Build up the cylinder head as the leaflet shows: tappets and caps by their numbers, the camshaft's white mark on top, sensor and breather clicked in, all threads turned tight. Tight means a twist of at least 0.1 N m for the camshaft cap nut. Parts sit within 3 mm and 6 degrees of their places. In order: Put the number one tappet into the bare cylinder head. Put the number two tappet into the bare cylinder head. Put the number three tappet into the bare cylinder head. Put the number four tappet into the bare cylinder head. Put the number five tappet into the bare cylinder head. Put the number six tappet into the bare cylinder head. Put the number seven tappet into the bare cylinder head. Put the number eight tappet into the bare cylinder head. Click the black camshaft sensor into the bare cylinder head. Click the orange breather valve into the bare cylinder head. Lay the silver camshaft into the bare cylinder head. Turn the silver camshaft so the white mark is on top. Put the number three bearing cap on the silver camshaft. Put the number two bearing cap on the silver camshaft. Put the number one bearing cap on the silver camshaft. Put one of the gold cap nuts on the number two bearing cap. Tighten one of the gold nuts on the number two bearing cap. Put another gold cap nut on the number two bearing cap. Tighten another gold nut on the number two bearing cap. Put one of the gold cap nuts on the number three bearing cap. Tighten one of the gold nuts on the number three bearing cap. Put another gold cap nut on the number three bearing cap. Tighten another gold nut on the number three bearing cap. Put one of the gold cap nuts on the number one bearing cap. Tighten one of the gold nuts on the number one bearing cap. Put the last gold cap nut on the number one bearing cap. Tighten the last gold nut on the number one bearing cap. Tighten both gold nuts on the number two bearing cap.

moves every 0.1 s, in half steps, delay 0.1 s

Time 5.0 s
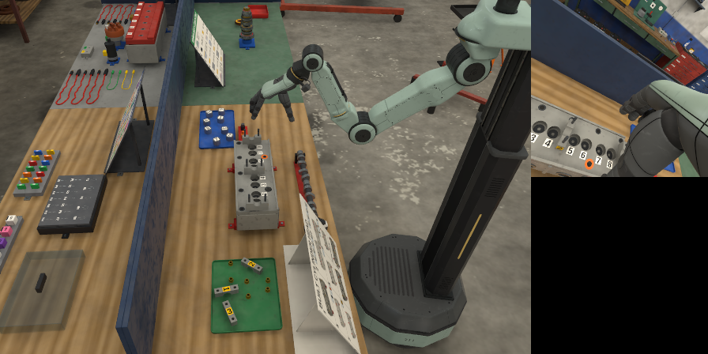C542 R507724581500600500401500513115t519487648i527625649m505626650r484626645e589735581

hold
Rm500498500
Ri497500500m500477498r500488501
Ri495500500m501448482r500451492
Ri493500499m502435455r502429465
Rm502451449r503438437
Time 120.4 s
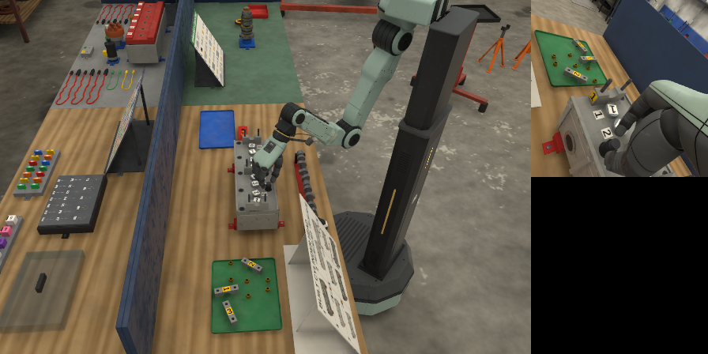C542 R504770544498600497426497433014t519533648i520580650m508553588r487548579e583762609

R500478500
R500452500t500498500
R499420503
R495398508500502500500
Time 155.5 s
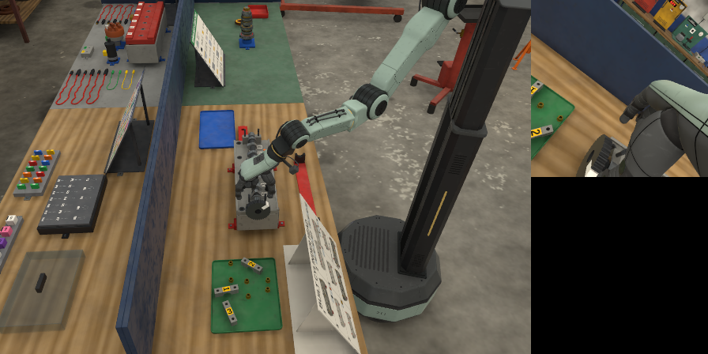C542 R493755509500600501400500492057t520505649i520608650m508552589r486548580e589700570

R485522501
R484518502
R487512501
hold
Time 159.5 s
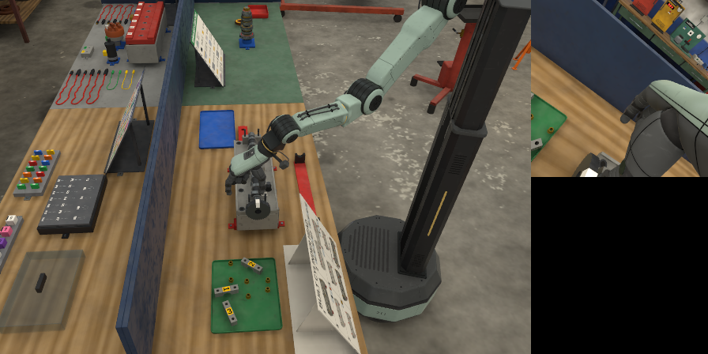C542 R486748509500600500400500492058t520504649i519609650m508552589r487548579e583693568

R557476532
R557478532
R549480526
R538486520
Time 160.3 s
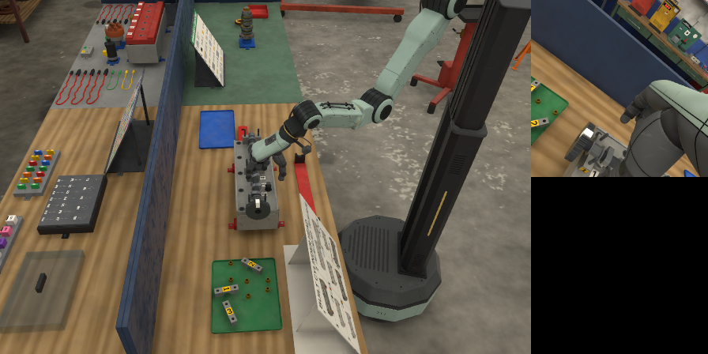C542 R501741518499600500400499492058t520504649i519609650m508552589r487548579e596708576

hold
R499498503
B500500502
R499500503500502500500 B500500503
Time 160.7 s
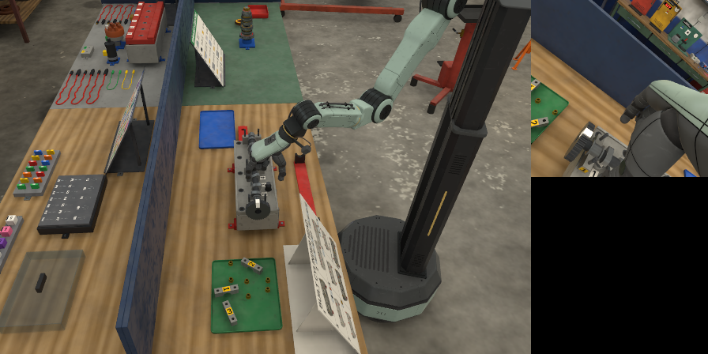C542 R501741518500600500400500492058t520504649i519609650m508552589r487548579e596708576

R499500503 B500500504
R498500505 B500500504
R497500508 B500500505
R495500510500502500500 B500500506
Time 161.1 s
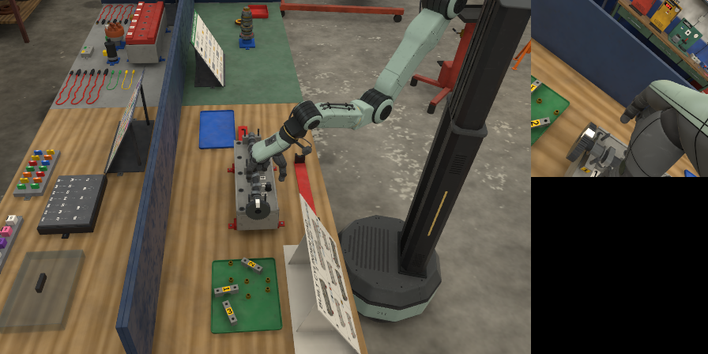C542 R501741517500600500400500492058t520504649i519609650m508552589r487548579e596708576

R495500510 B500500507
R493500511500502500500 B500500508
R490500514500502500500 B500500508
R490500519500504500500 B500500509
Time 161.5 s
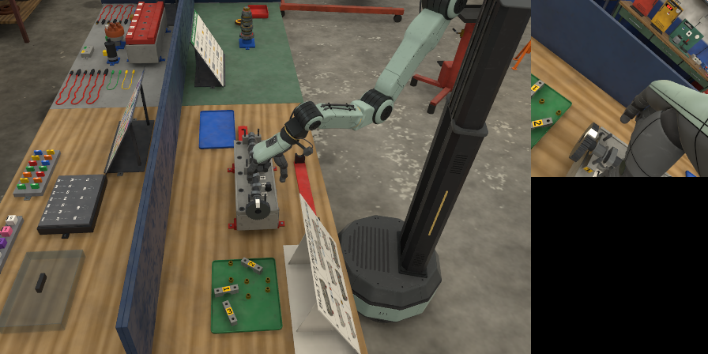C542 R502741516500600500400500491058t520504649i519609650m508552589r487548579e596708575

R489500521 B500500510
R489500521500504500500 B500500510
R489500521500504500500 B500500511
R487500522500504500500 B500500512
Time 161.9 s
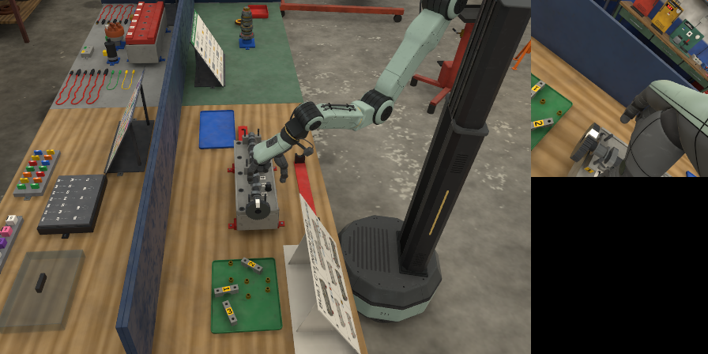C542 R502741516500600500400500491058t520504649i519609650m508552589r487548579e596708575

R486500525500504500500 B500500513
R485500527500504500500 B500500513
R485500529500504500500 B500500514
R484500530500506500500 B500500514
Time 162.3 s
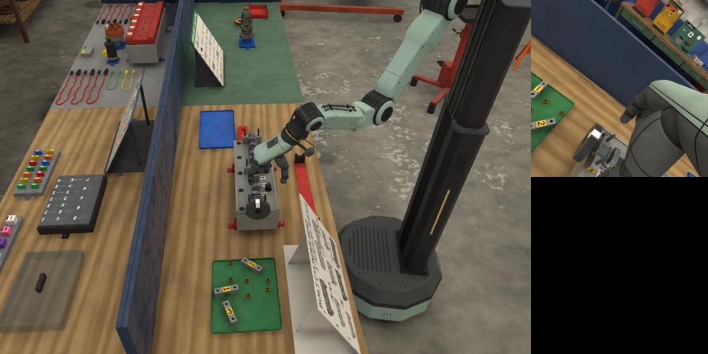C542 R503741515500600500401500490058t520504649i519609650m508552589r487548579e597708574

R482500531500506500500 B500500515
R482498532500506500500 B500500516
R481498535500506500500 B500500517
R479500536500506500500 B500500517
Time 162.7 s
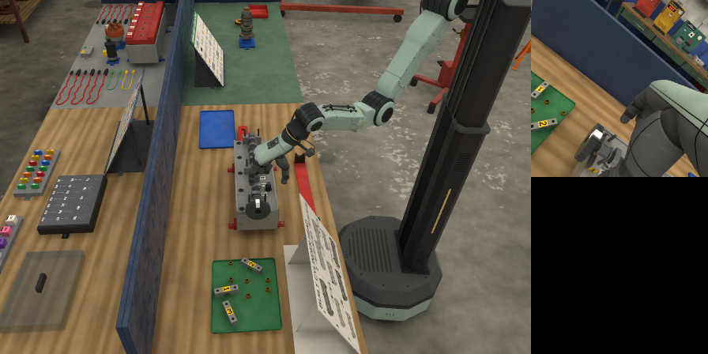C542 R503741514500600500401500489058t520504649i519609650m508552589r487548579e597709573

R480500538500506500500 B500500518
R478500538501508502500 B500500518
R476500539501508502500 B500500519
R475500542500508500500 B500500519
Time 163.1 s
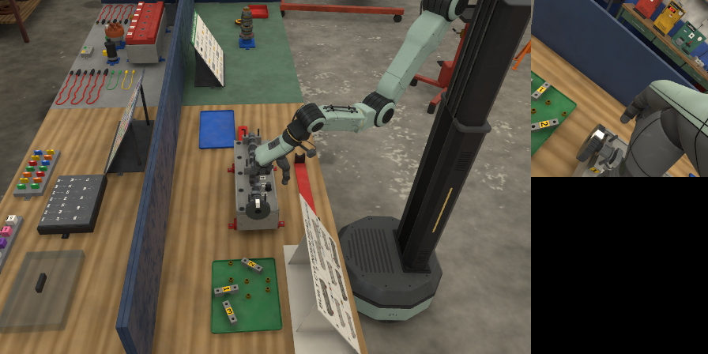C542 R504741513500600500401500489058t520504649i519609650m508552589r487548579e598709573

R477500541500506500500 B500500520
R476500543502508499500 B500500520
R475500546502508499500 B500500521
R473498547500508500500 B500500521
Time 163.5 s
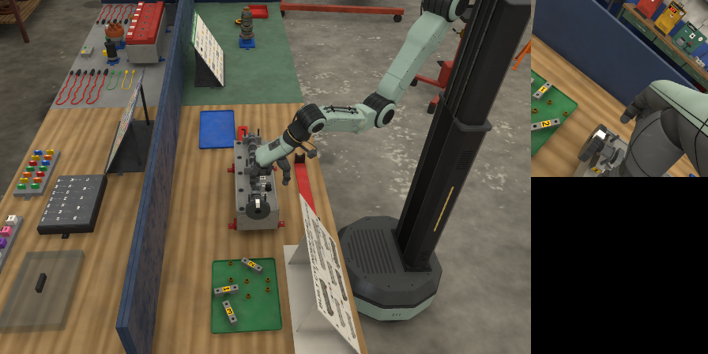C542 R504741512500600500401500489058t520504649i519609650m508552589r487548579e598710572

R475500546500508500500 B500500522
R473500547500508500500 B500500522
R474500549500508500500 B500500522
R472500549501510502500 B500500522
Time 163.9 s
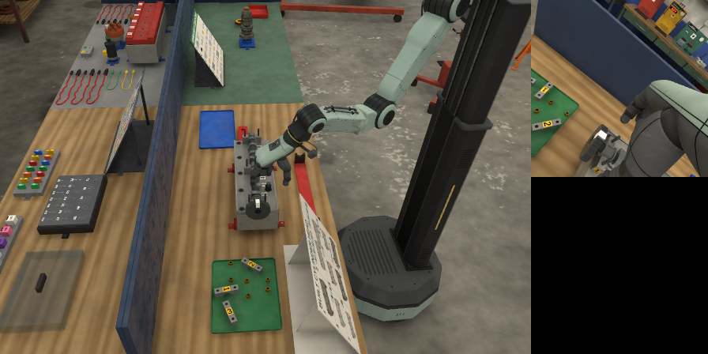C542 R505741512500600500401500488058t520504649i519609650m508552589r487548579e598710571

R470500550501510502500 B500500523
R472500549500508500500 B500500524
R470500552502508499500 B500500524
R470500552502510499500 B500500524
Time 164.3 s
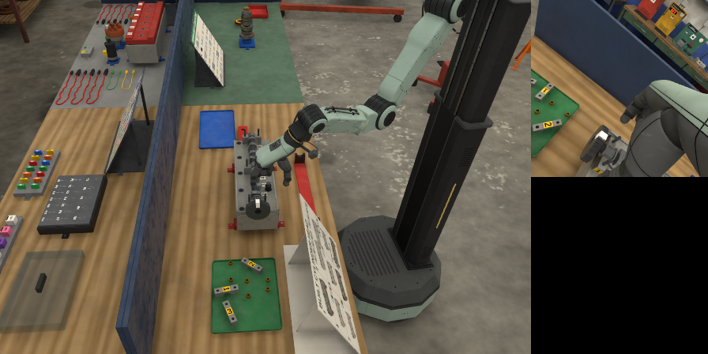C542 R505741511500600500401500488058t520504649i519609650m508552589r487548579e599710570

R469500553500510500500 B500500524
R467500555500510500500 B500500524
R469500554500510500500 B500500524
R469498554500510500500 B500500525
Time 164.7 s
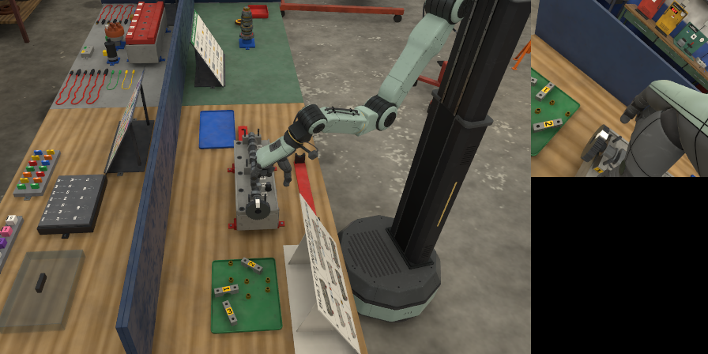C542 R505741511500600500401500488058t520504649i519609650m508552589r487548579e599711569

R469500554501510502500 B500500525
R467500553501508502500 B500500525
R467500555500510500500 B500500525
R466498556500510500500 B500500525
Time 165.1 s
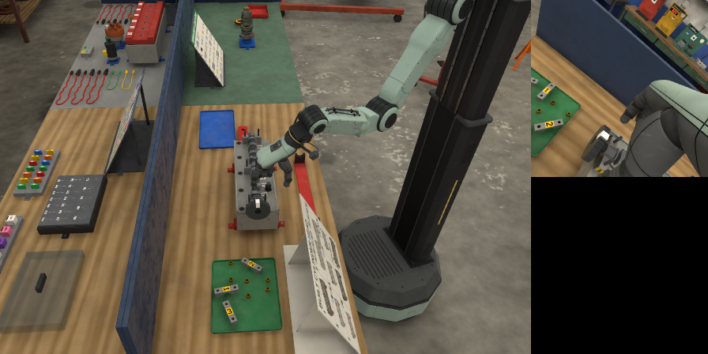C542 R505741510500600500401500487058t520504649i519609650m508552589r487548579e600711569

R466500558500510500500 B500500525
R468500557502510499500 B500500525
R468500557502510499500 B500500525
R467500555501510502500 B500500525
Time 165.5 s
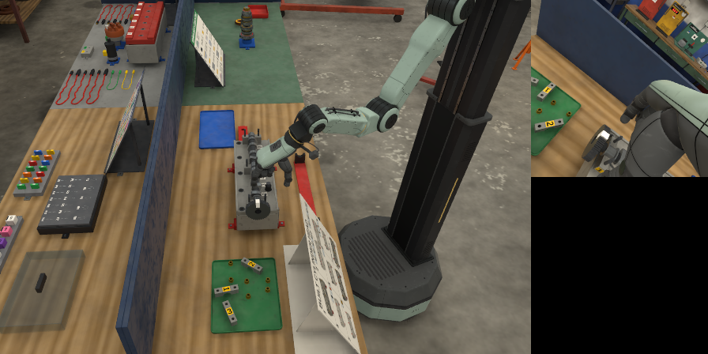C542 R506741510500600500401500487058t520504649i519609650m508552589r487548579e600711568

R467500555501510502500 B500500525
R467500555500510500500 B500500525
R467500555500510500500 B500500524
R467500555500510500500 B500500524
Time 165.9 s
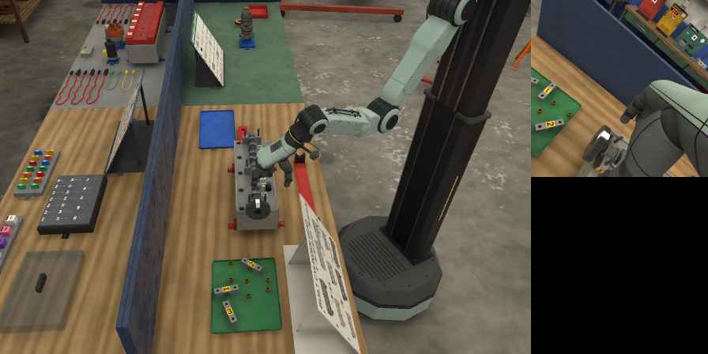C542 R506741510500600500401500487058t520504649i519609650m508552589r487548579e601711567

R467500555500510500500 B500500524
R467500555500510500500 B500500524
R469500553501510502500 B500500524
R469500553503510501500 B500500524
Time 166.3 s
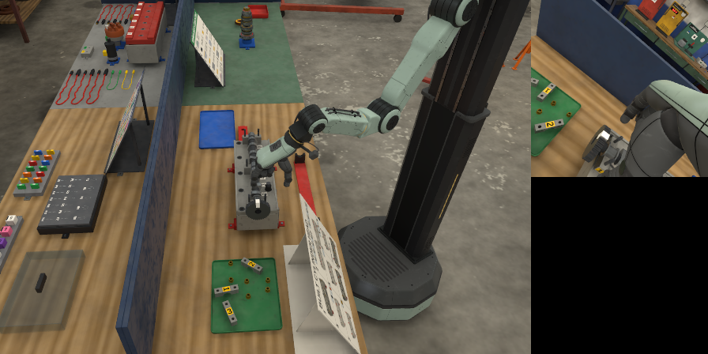C542 R505741510500600500401500488058t520504649i519609650m508552589r487548579e601712567

R469500554502510499500 B500500524
R469498553500508500500 B500500523
R469500553500508500500 B500500522
R469500553500510500500 B500500522
